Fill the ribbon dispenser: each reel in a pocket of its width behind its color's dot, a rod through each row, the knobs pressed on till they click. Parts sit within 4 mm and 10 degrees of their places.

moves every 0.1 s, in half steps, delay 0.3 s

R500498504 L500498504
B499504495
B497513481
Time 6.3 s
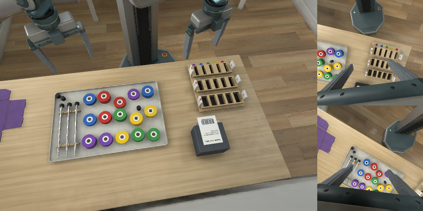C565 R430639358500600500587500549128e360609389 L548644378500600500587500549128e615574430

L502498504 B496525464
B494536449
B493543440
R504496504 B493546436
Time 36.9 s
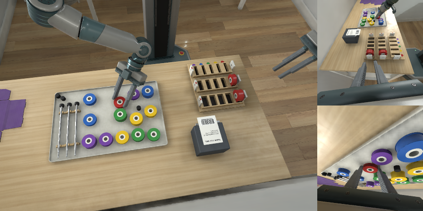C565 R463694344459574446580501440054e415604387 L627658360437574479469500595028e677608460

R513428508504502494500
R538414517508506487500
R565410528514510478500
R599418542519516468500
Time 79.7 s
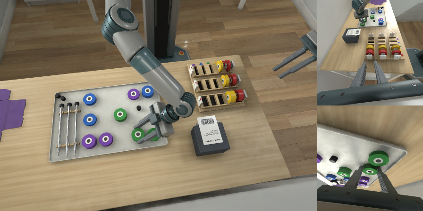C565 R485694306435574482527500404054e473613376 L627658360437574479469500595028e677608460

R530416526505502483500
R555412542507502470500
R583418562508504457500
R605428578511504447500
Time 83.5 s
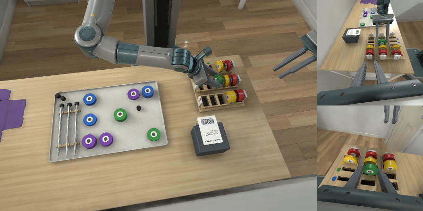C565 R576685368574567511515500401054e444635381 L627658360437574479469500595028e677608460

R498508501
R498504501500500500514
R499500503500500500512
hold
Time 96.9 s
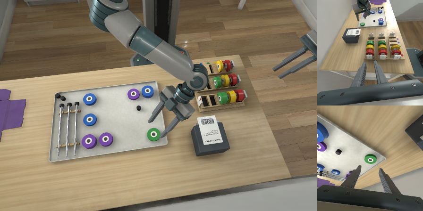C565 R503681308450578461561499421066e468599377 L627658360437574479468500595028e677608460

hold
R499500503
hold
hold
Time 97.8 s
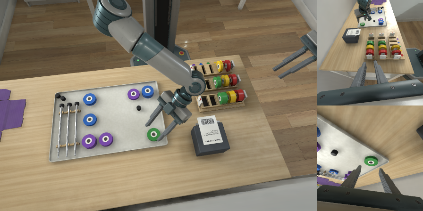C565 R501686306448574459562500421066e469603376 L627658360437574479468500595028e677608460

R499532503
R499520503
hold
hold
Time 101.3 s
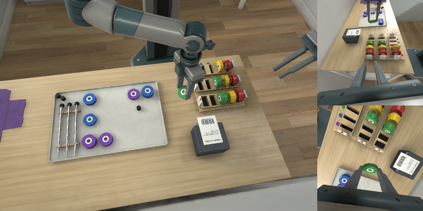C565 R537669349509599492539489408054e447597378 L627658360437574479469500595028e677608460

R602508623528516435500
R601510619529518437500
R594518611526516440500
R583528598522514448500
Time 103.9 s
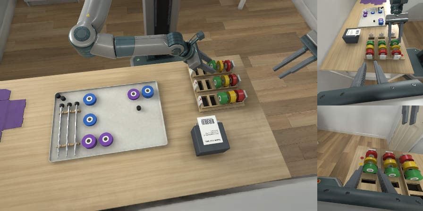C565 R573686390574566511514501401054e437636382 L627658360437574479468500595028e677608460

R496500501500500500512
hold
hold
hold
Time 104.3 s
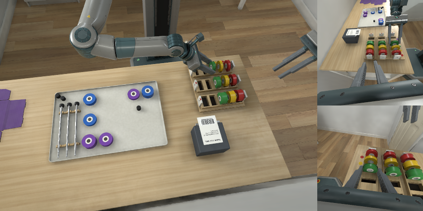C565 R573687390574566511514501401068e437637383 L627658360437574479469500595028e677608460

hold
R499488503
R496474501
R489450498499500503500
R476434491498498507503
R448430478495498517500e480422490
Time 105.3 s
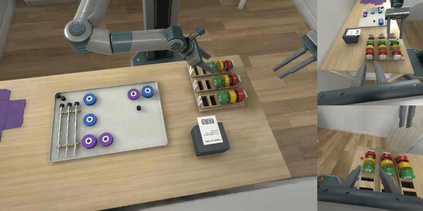C565 R566677386569572510514499401069e434626381 L627658360437574479469500595028e677608460

R338490429490496550500
R336494430491496552500e460428514 Le495502493
R335496428491496552500e467434514
R333496427491496554500e475438513
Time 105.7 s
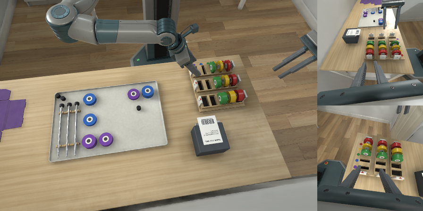C565 R544673376550586506516498401069e425613383 L627658360437574479469500595028e677608460

R333496427491496554500e479448512
R333498427489496555500e481452513
R333498427489496553500
R333500427489498553500
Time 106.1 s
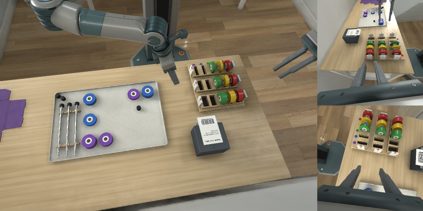C565 R518673364525597502519498402069e419603385 L627658360437574479468500595028e677607460

R332500425489498553500
R332502425489498555500
R333504427489496555500e497482503
R332504425489496555500e499482503
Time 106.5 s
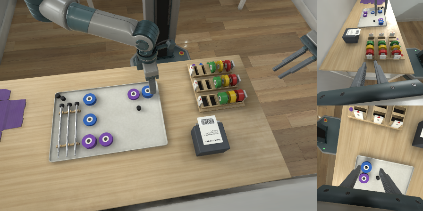C565 R493673352498600497521497402069e416598388 L627658360437574479469500595028e677608460

R333504427489496555500
R335508426489496553500
R337512428489496553500
R344522429488496551500
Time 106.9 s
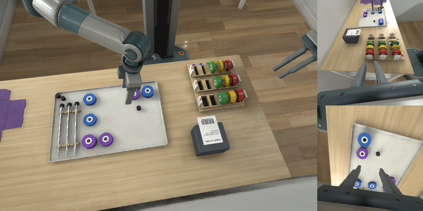C565 R467674340470595491524499403069e414595389 L627658360437574479468500595028e677607460

R354532434489496548500
R380542447490498539500
R410548461492498530500
R445546477
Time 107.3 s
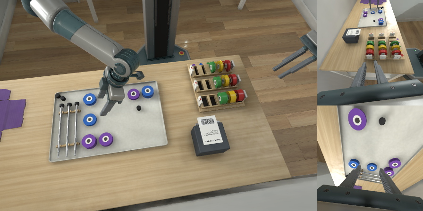C565 R446676330449585486526500403069e414596389 L627658360437574479468500595028e677607460

R471538489
hold
R496512501
hold
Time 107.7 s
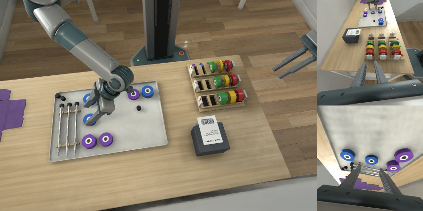C565 R432684324436575483526500404069e415601388 L627658360437574479468500595028e677607460

hold
hold
hold
R500506500
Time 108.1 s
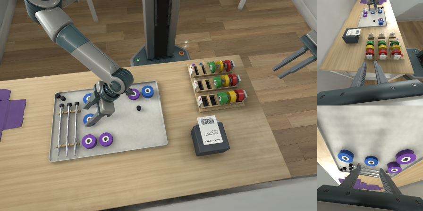C565 R431686324436575482527500404069e415602388 L627658360437574479468500595028e677607460

R500514500501500502500
R500528500
R500540500e519522489
R498540501e518522490
R498532501e513516494
R499518503
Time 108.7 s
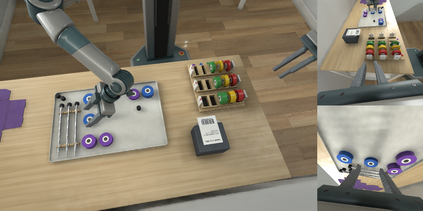C565 R431688323436574482527500404069e416604387 L627658360437574479468500595028e677607460

hold
hold
hold
R499500503500500500460
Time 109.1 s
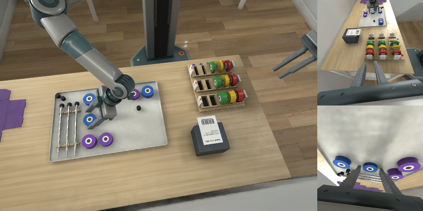C565 R431694323435574482527501404069e417606386 L627658360437574479469500595028e677607460

R499500503500500500460
R498500501500500500460
R498498501500500500490
R498498501500500500490
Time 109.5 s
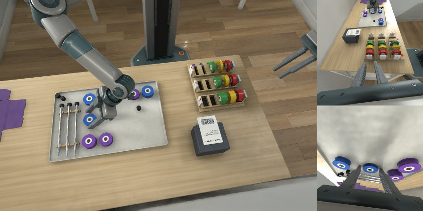C565 R431694323435574482527501404054e417606386 L627658360437574479469500595028e677607460

R499498503500500500490
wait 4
R498488501
R501476502
R503452503499500498500
R513430508501500496500
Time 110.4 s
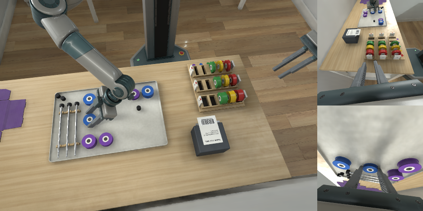C565 R431694323435574483527501404054e417606386 L627658360437574479469500595028e677607460

R534414520502500487500
R560412532504502480500
R591418549506502468500
R616428559510504461500
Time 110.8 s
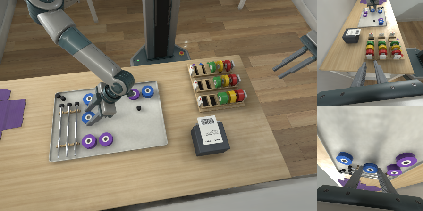C565 R433685324437576482527500404054e415601388 L627658360437574479469500595028e677607460

R634444570511504454500e499472504
R645458575512504449500e503480501
R652472578511504447500e504492499
R657484581513504445500e502500499
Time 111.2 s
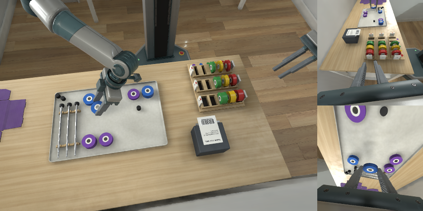C565 R449673332452587486526499403054e413595389 L627658360437574479469500595028e677607460

R660490582513504445500
R662494583512504443500
R664494583512504443500
R662496583512504443500
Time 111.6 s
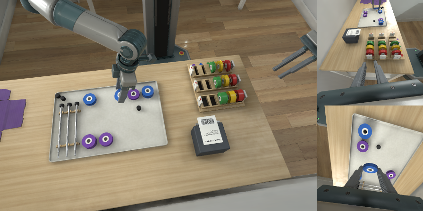C565 R474670344478597492523497403054e413593390 L627658360437574479469500595028e677608460

R662498583514504442500e507536491
R662500583514504442500
R664500581514504442500
R662502581512504443500
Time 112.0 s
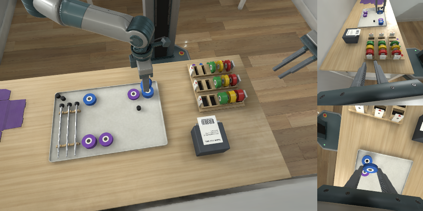C565 R499669357507600498521497402054e414598389 L627658360437574479469500595028e677608460

R662502581512504443500
R662502581512504443500e526568484 Le497502491
R662504581512504443500e535576484
R657510581512504443500e535582486
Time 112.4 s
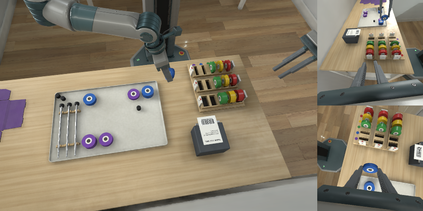C565 R524670370536593504518498402054e417605386 L627658360437574479469500595028e677608460

R645520575511504447500
R624532565509502454500
R594544550507502466500
R564552533505502477500
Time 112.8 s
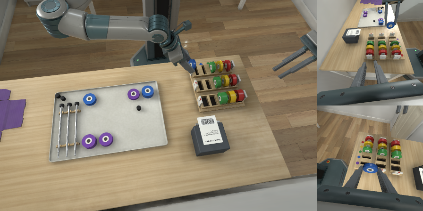C565 R549671382561579509515499401054e423616384 L627658360437574479469500595028e677608460

R538548518
R518538510502500493500
R508524506
R501512504499500498500
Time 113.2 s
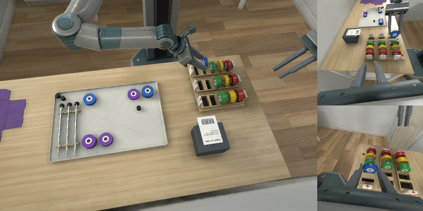C565 R561678388572569511514500401054e427626383 L627658360437574479469500595028e677608460

hold
hold
hold
hold
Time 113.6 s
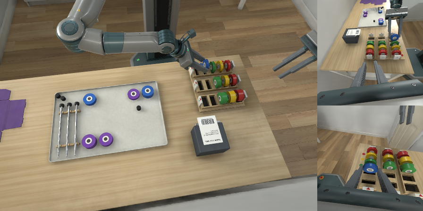C565 R563682388573567511514500401054e428631384 L627658360437574479469500595028e677608460

R499500503
R498502501501500497500
R500506500
R498508501
R498510501
R498512501
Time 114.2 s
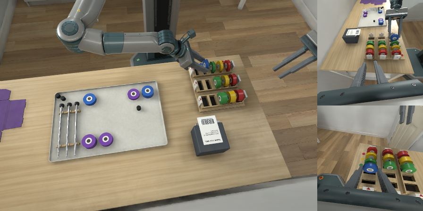C565 R563682388574567511514500401054e428632384 L627658360437574479468500595028e677608460

R498514501
R499514503
R499514503
R499514503
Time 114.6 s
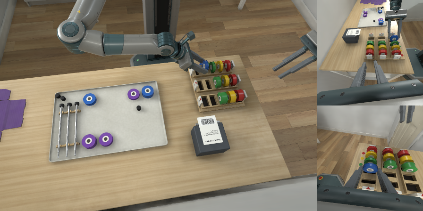C565 R563684388574566511514500401054e428634384 L627658360437574479469500595028e677608460

R499512503
hold
R497502503500500500514
R498500501500500500512
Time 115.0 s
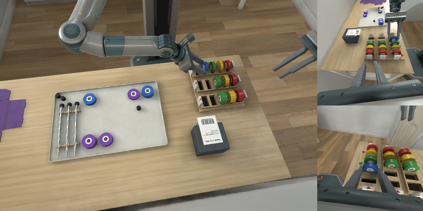C565 R563687388574566511514501401054e428635385 L627658360437574479469500595028e677608460

hold
R498498501
hold
hold
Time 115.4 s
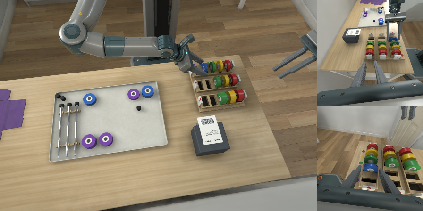C565 R563688388574567511514501401066e428636385 L627658360437574479469500595028e677608460

R497486503e501486497
R496474501
R489452500499500503500
R475436496496498508500
R447432487495498517500
R414440477492496526500
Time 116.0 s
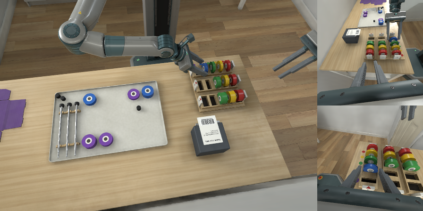C565 R563685388574567511514501401066e428633384 L627658360437574479469500595028e677608460

R379458468490494537500e456404507
R353472462487492547500e453406512
R337484457485492554500e450410515
R330490456486492556500e454418520
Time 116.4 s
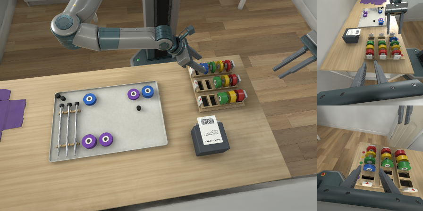C565 R554676386567573510516499401066e423621384 L627658360437574479469500595028e677608460

R327494454486492558500
R325496453486492558500
R324496451484492558500
R324496451484492558500
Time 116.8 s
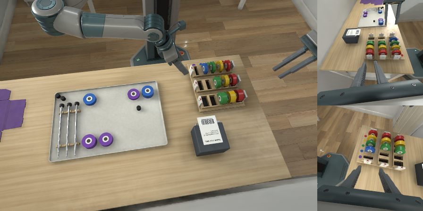C565 R530673378544589505520496402066e414607388 L627658360437574479469500595028e677608460

R322498452484492558500e471458521
R324498451484492558500e475460519
R322502450484494558500e479468518
R323502449484494558500e477474519
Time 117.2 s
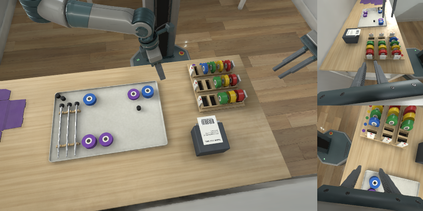C565 R503673371516599498526494404066e408600391 L627658360437574479469500595028e677608460

R323504449484494558500e478486516
R324504451484492558500e480492515
R326508451484492558500e476496517
R329514452484492557500e478502516
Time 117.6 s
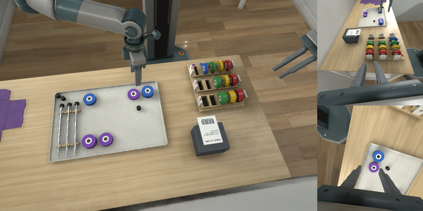C565 R475674362486598490531495405066e404595395 L627658360437574479469500595028e677608460

R336522454485494554500
R348530458486494551500
R376542467489496542500
R407548475490496533500
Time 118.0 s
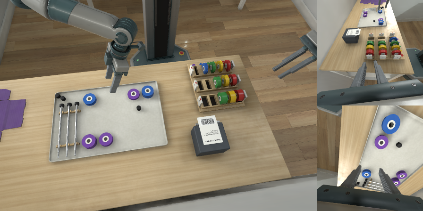C565 R449675354458589481537497407066e399595398 L627658360437574479469500595028e677608460

R444546486
R470536493
R489522498
hold
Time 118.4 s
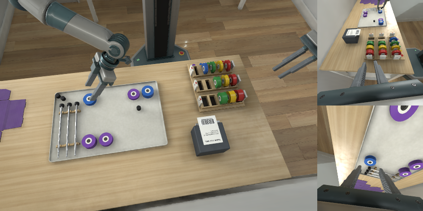C565 R430682349441577475539500408066e398600399 L627658360437574479468500595028e677608460

hold
hold
hold
hold
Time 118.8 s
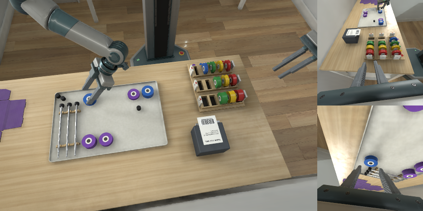C565 R428685348439575474539500408066e398601398 L627658360437574479469500595028e677608460

hold
R499506503
R499516503
R499530503501500502500
R499542503
R501540502
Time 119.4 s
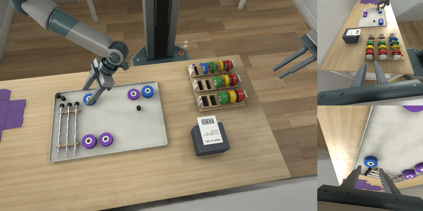C565 R428686348439575474539500408066e398601398 L627658360437574479468500595028e677608460

R499534503
hold
R499508503
hold
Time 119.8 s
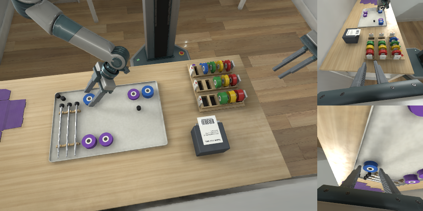C565 R428692348438574474539501408066e399604397 L627658360437574479468500595028e677608460

hold
R501500502500498500460
R501500502500498500460
R499498503500500500460
R499498503500500500490
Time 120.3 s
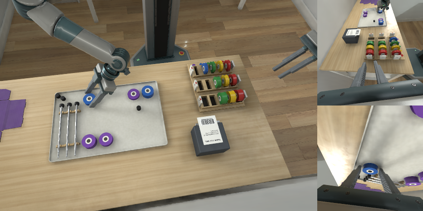C565 R428694348438574474539501408066e400606397 L627658360437574479469500595028e677608460

R499498503500500500490
R499498503500500500490
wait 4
R500488500
R500474500
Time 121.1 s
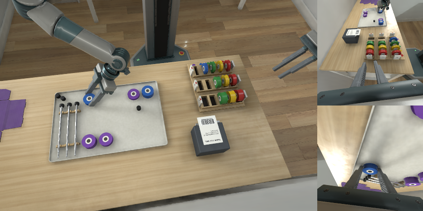C565 R428694348438574474540501408054e399606397 L627658360437574479469500595028e677608460

R507448502499500498500
R517426505500502494500e498462505
R543412508504502486500e501450504
R574410512507504477500e510448499
R612418516511504464500e524456490
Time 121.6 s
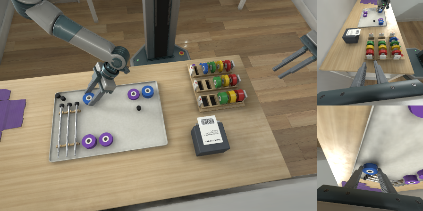C565 R428690348439574474540500408054e398603398 L627658360437574479469500595028e677608460

R638428520512506456500e529460486
R658444523514508449500
R668460526515508446500
R677476527516508443500
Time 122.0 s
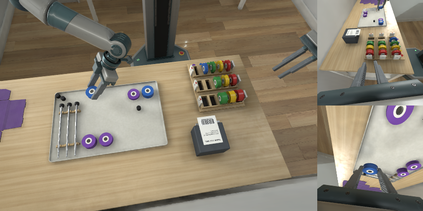C565 R440676350449583478538498408054e400595397 L627658360437574479468500595028e677608460

R681486528518508441500
R686492528517508439500e543518470
R686494528517508439500e543524470
R688496528517508439500e541532471
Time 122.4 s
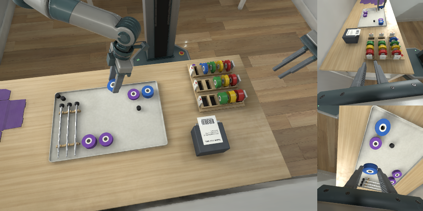C565 R467670354473595486533496406054e407594393 L627658360437574479469500595028e677608460

R687498526517508439500e539538474
R687500526516508437500
R687502526514510438500
R685502527514510438500
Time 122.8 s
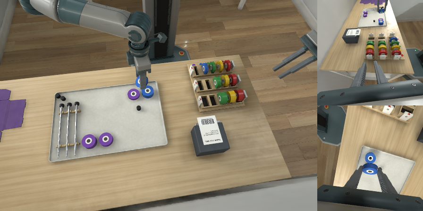C565 R496669358504600496528495404054e414597389 L627658360437574479468500595028e677608460

R684502525517510439500
R683506525517508439500e553582477
R680510524515508440500e556590478
R667520522514508444500e558596484
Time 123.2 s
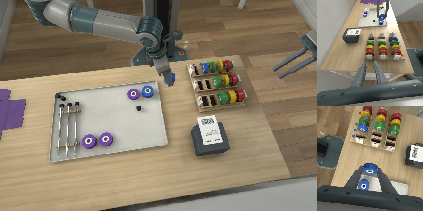C565 R525670362536593504522496402054e421606385 L627658360437574479468500595028e677608460

R647532521512508449500e556602489
R613544514510506461500
R578554511505506473500
R545552508
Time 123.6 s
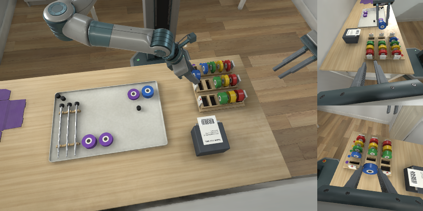C565 R553672366562578510517499401054e430620382 L627658360437574479468500595028e677608460

R521542505
R508526504
hold
hold
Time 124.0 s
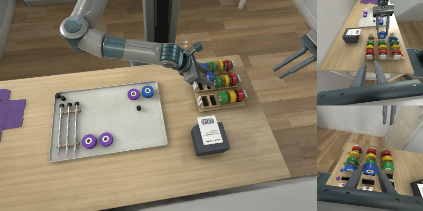C565 R566679367573568511514500401054e434630382 L627658360437574479469500595028e677608460

hold
hold
hold
R498500501
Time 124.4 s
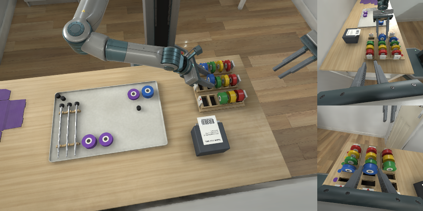C565 R567682367573567510514500401054e435631382 L627658360437574479468500595028e677608460

R498502501501498497500
R498506501
R496510501
R496512501
R498512501
R498512501
